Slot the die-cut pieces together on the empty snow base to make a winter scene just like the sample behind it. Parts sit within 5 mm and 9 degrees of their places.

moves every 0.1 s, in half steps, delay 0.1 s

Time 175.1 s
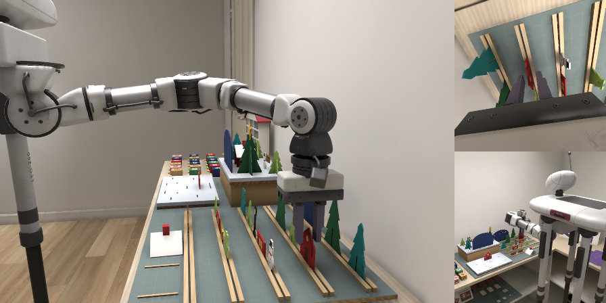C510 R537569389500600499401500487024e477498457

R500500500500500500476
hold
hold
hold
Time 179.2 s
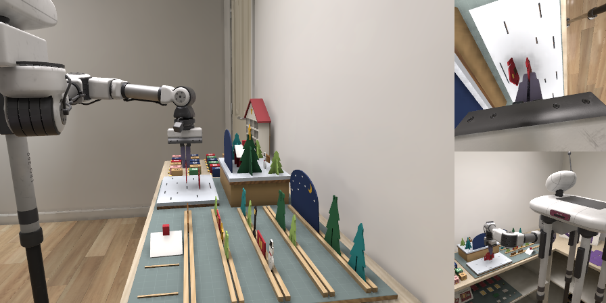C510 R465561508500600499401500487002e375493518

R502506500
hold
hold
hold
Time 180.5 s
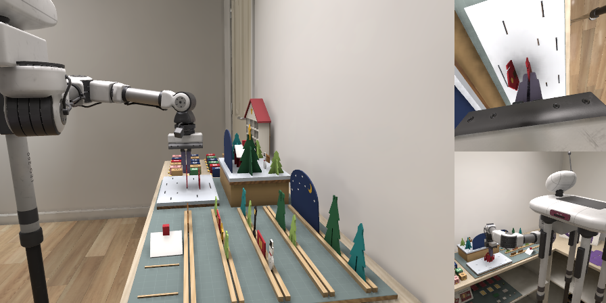C510 R465565507500600499401500486002e376495518

R500506500
R500508500
R500508500
R500508498
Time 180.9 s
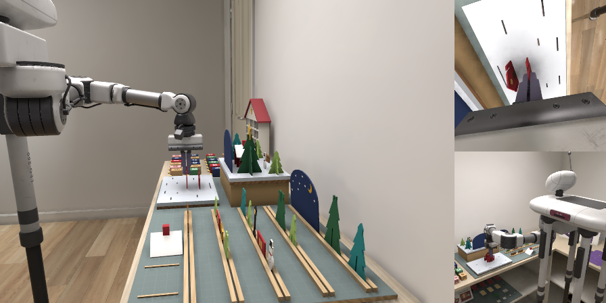C510 R465566507500600499401500486002e376496518

R500506498
R500506500
hold
hold
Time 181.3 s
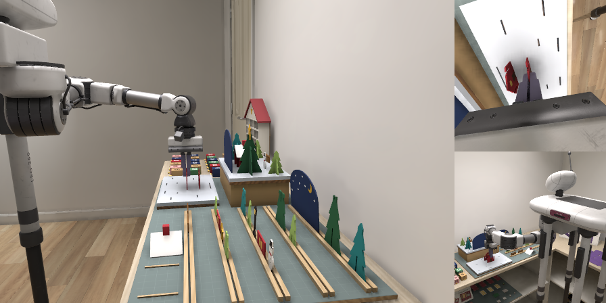C510 R465567507500600499401500487002e376496518

hold
R500500500500500500522
hold
hold
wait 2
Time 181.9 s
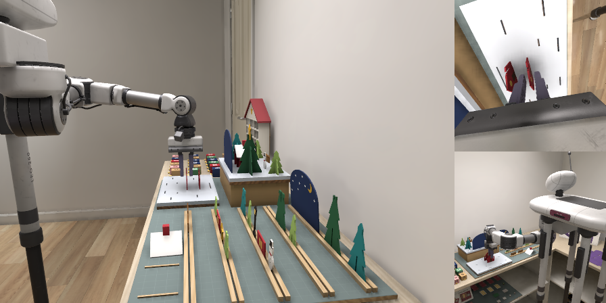C510 R465567507500600499401500487024e376496518

hold
R500484500
R500466500
R502444496
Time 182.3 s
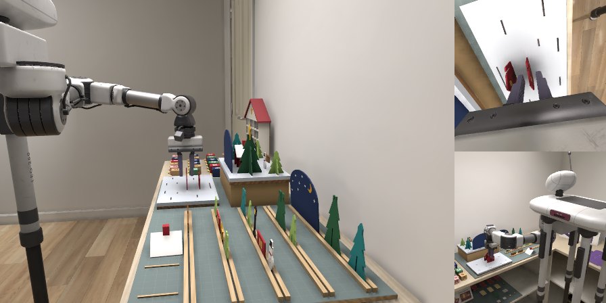C510 R465566507500600499401500487024e376496518

R504436488
R514444464
R525460436
R535480412
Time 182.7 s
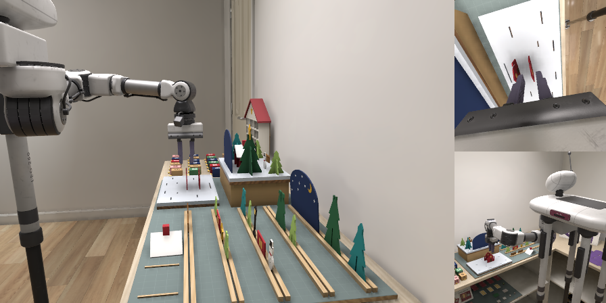C510 R466555504500600499401500487024e376490517

R541494402
R541504396
R541508394
R541510394
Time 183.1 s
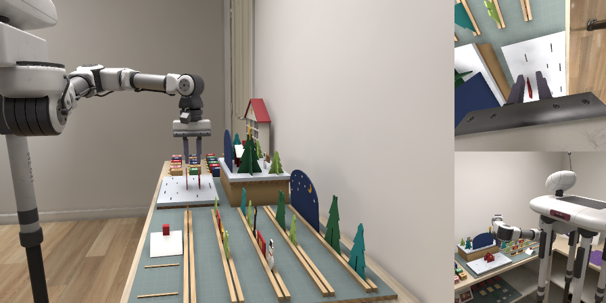C510 R473552487500600499401500487024e390486518

R543508392
R543508394
R541510394
R541514396
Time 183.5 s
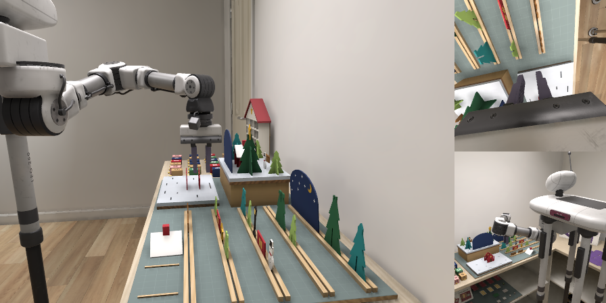C510 R481554465500600499401500487024e409485515

R541516396
R539526404
R533538418
R522548446
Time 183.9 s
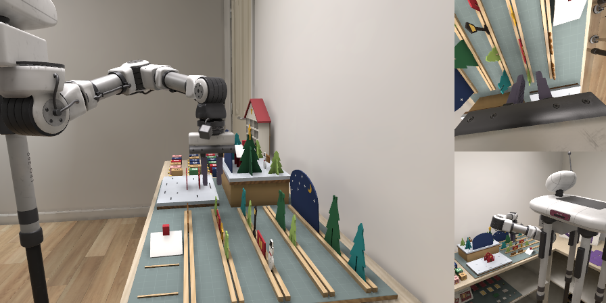C510 R491558441500600499401499487024e431485508

R510550472
R502542492
R500530498
R500518500
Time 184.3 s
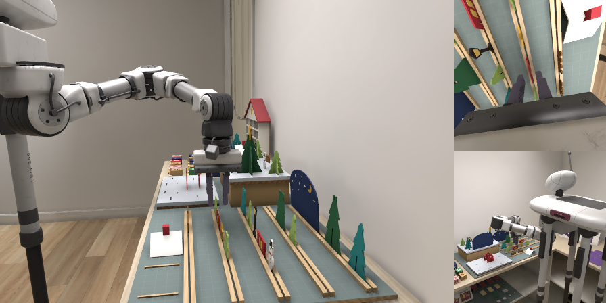C510 R494567434500600499401499486024e439490504

R500512500
hold
hold
hold
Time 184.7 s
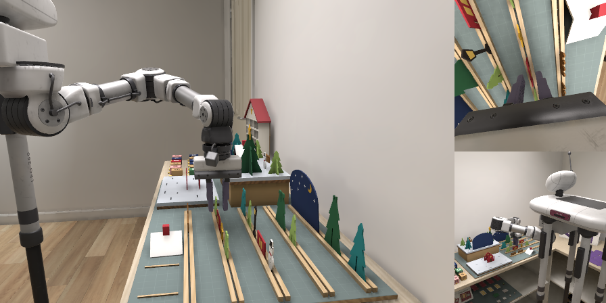C510 R494570434500600499401500486024e440491504

R502510502500502498500
R502524502
R500534502
R500536500
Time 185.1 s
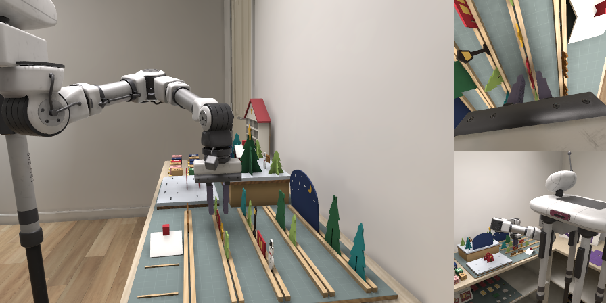C510 R494572434501600499401501487024e440492505

R500526500
R500516500
hold
hold
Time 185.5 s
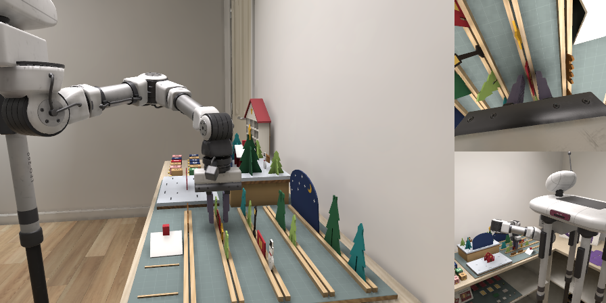C510 R494578434501600499401501487024e441495504

hold
R500500500502500500476
hold
hold
hold
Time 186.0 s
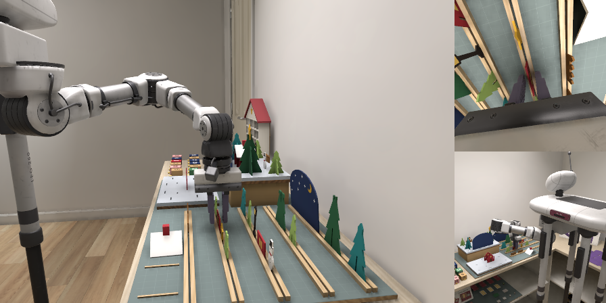C510 R494578434501600500401501487021e441495504

hold
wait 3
R500484500
R500466502
R496444516500494500500
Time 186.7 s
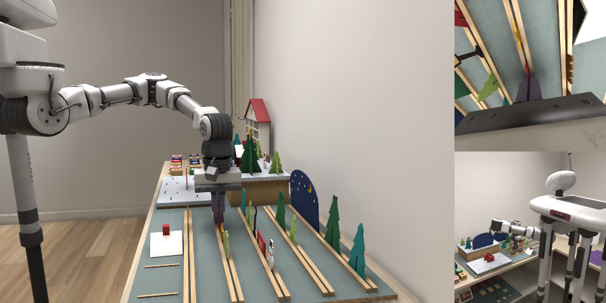C510 R494577434501600500401501487002e441494504

R490432532500488500500
R482432554498478502500
R479444570500470502500
R477460576500464500500
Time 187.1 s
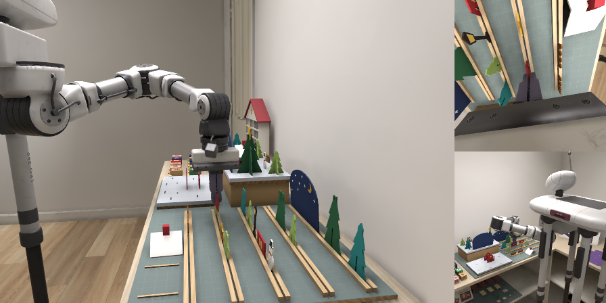C510 R492565440501600500402501479002e433487507

R479470572500462500500
R479478564500460500500
R480482560500460502500
R482486558500462502500
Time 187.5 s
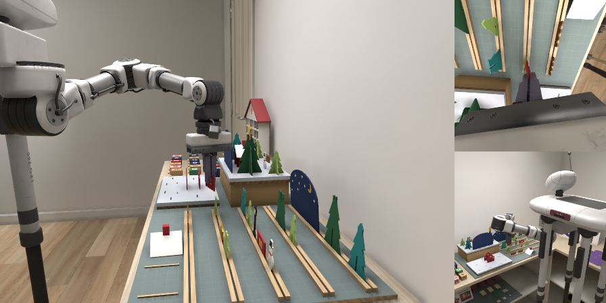C510 R488558453501600499410500457002e418483512

R482486558500462500500
R482488556500462500500
R482488554500462500500
R484488552500462500500e456510510
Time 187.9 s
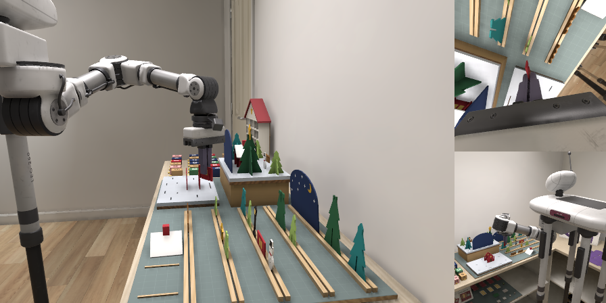C510 R484555467500600499427500432002e408480514

R484488552502460500500e458526514
R484490554502460500500e460520510
R484490554500462500500
R482488556500462500500
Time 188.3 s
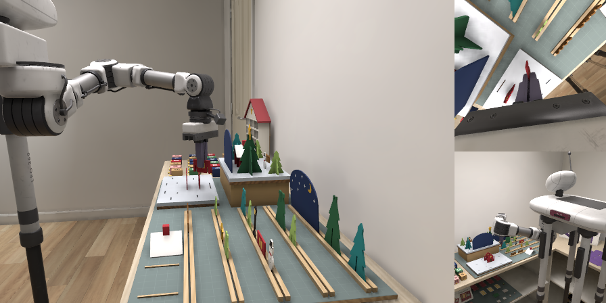C510 R481552478501600500449500414002e399483516

R482488556500462500500
R482488558500462500500
R482488560500462502500
R481488564500460502500
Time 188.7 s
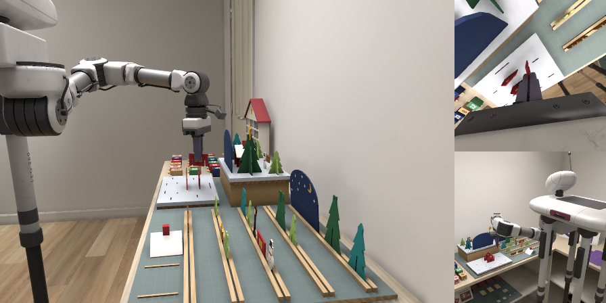C510 R477550489501600500474500404002e390481516

R479490568500460500500
R475494576500462500500
R475502580500466500500
R479518568502476500500
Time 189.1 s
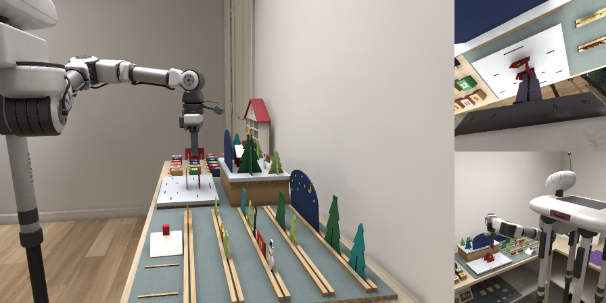C510 R473548501501600499498499400002e383480515

R484534550502488500500
R492540526
R498536510
R500526500500500500500
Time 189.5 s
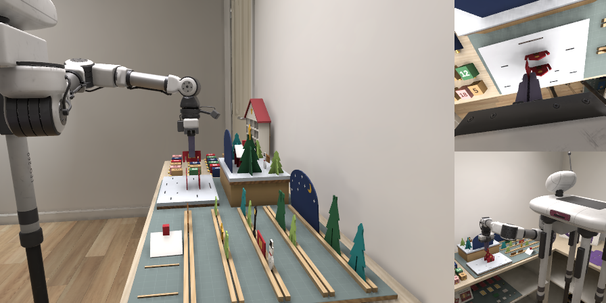C510 R469552514500600500513500401002e379483516

R500516498
R500508498
R502504498
R502502500
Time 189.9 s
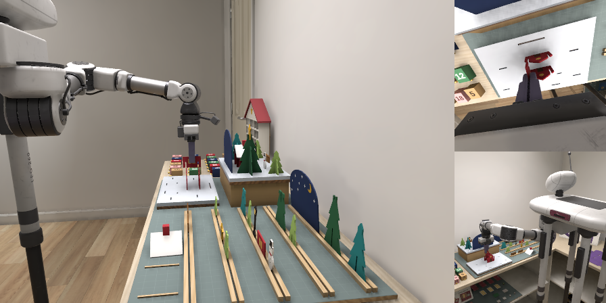C510 R469557514500600500513500401002e379485516

hold
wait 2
R500502500
R500508500
R502510500
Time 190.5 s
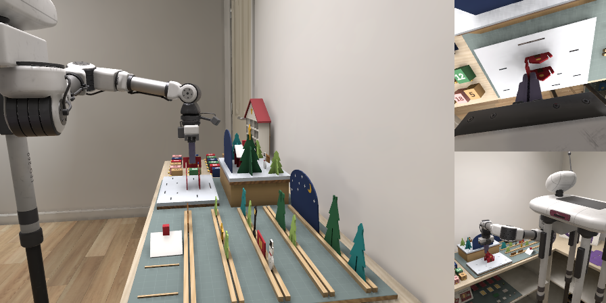C510 R469558514500600500513500401002e380485516

R502510500
R500508500
R500508500
R500508500
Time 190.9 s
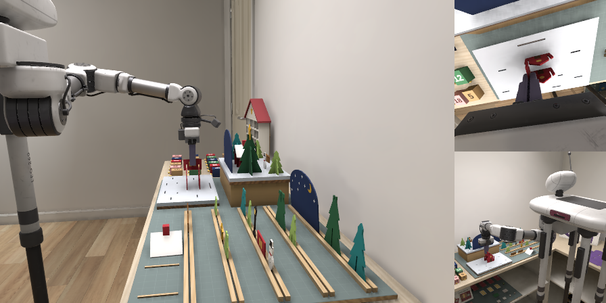C510 R470560514500600500513500401002e380486517

R500508500
R500508500
R500508500
R500510500
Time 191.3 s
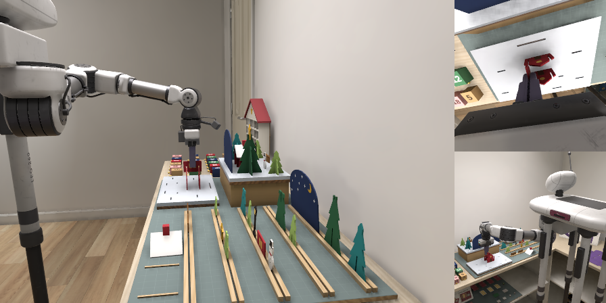C510 R470561514500600500513500401002e380487517

R500510500
R500510500
R500510500
R500512500
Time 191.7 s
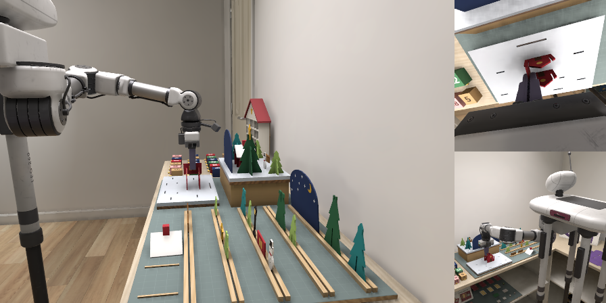C510 R470563514500600500513500401002e380488517

R500512500
R500512500
R500510500
R500510500
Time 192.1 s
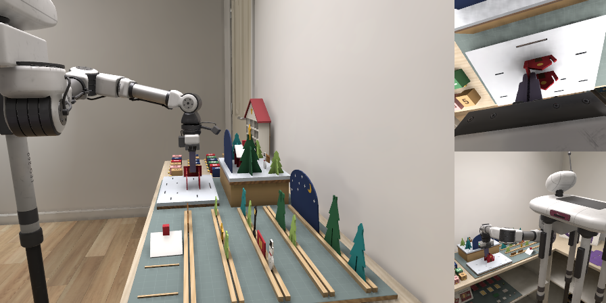C510 R470566514500600500513500401002e381489517

R500512500
R500512500
R500510500
R500510500
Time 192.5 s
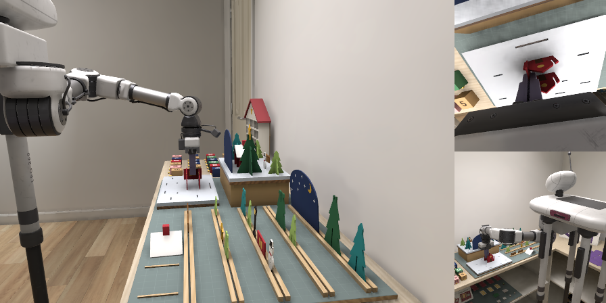C510 R470568514500600500513500401002e381490518

R500512500
R500512500
R502510500
R502510500
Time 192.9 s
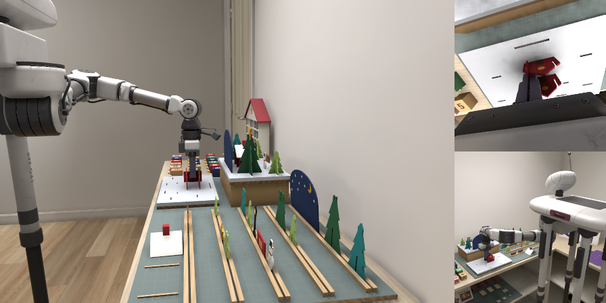C510 R470571514500600500513500401002e381491518

R500512500
R498510500
R500508500
R500506500
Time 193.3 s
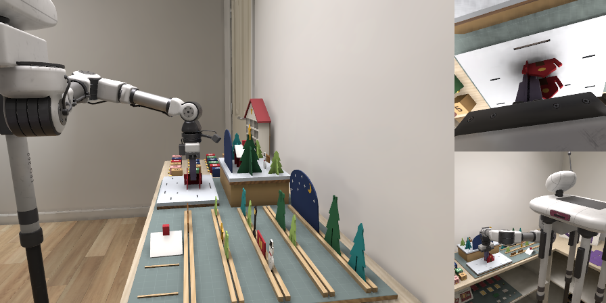C510 R470573514500600500513500401002e382492518

hold
hold
hold
hold
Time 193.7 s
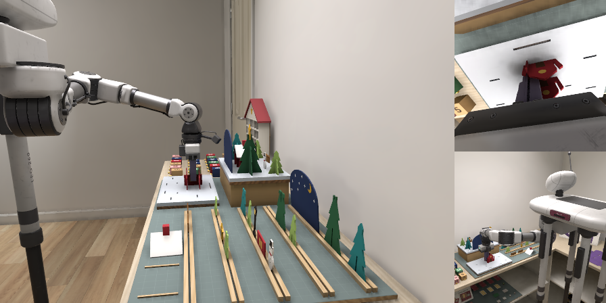C510 R470573514500600500513500401002e382492518

R500500500500500498522
hold
hold
hold
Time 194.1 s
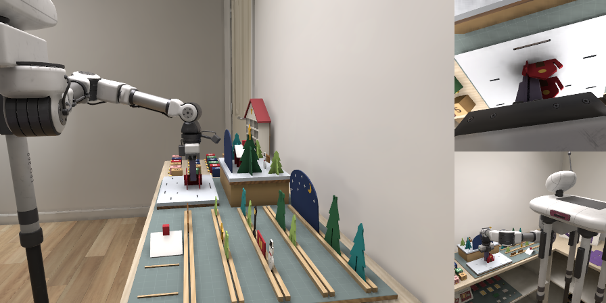C510 R470573514501600500513500401002e381493518

hold
hold
hold
hold
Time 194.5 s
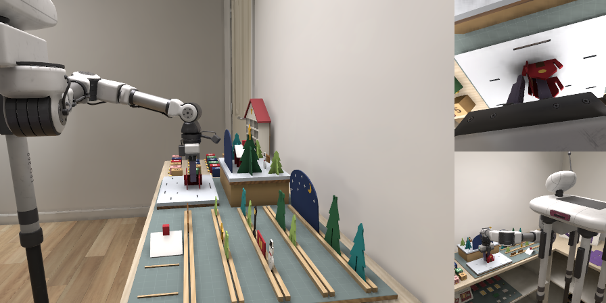C510 R470573514501600500513500401024e381493518

R500484500
R500464500
R500438500
R500422498
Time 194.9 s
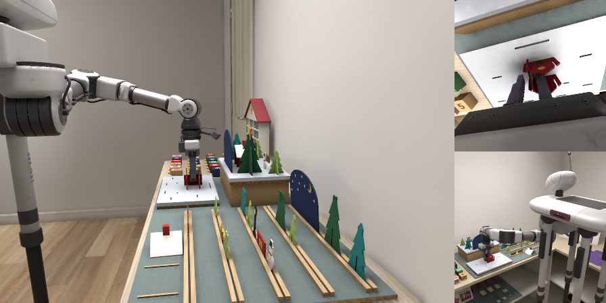C510 R470570514501600500513500401024e381491518

R506422488500502502500
R512434472500506502500
R526456442500516500500
R535474416500526500500
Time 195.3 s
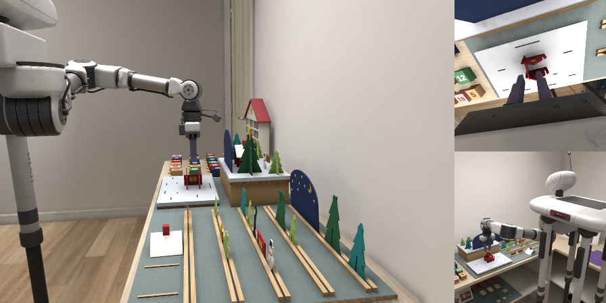C510 R471554510501600500510500401024e381483516

R543490400500534500500
R543498400500536500500
R541504404500538500500
R537504410498540500500
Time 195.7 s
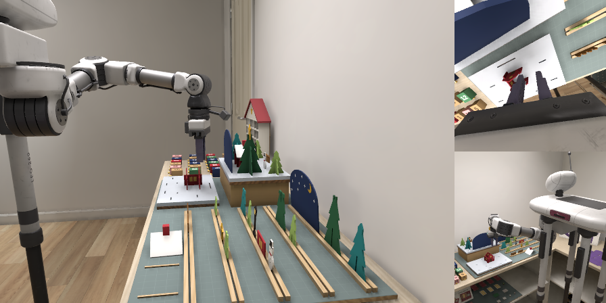C510 R480552490501600500486500401024e391481516

R535506416498540500500
R535506420500540500500
R533506422500538500500
R533504422500538500500
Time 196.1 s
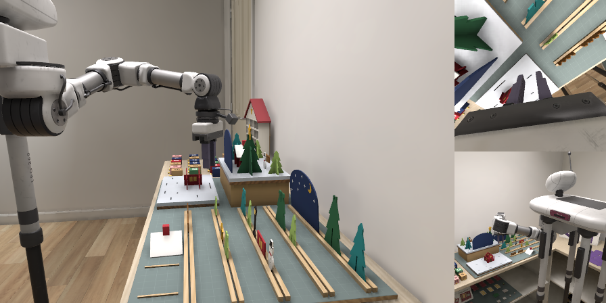C510 R487553473501600500459500409024e405482515

R531504424500538500500
R533504424500540500500
R531504424498540500500
R533504424498540500500
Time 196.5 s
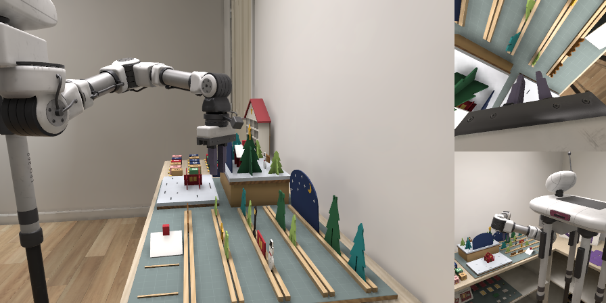C510 R494554457500600500435500424024e420483512

R533504424500538500500
R533504422500538498500
R533506418500540498500
R535506416500540500500
